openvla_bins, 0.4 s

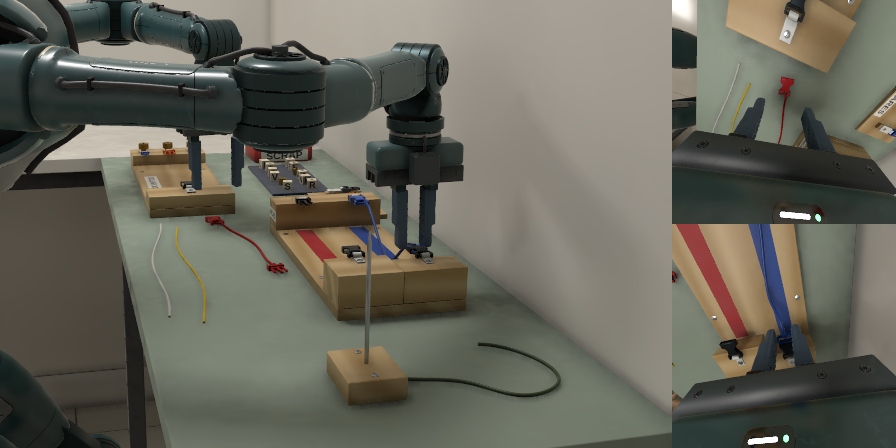R 96 16 1250, 0 96 27, 96 -8 26, 21. L -181 -68 1525, -2 96 26, 91 -10 41, 52. Base. Camera 1222, 2 -96 -27

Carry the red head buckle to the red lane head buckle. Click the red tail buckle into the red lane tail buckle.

128 128 129 128 128 128 102 128 128 128 128 128 128 121 128 128 128
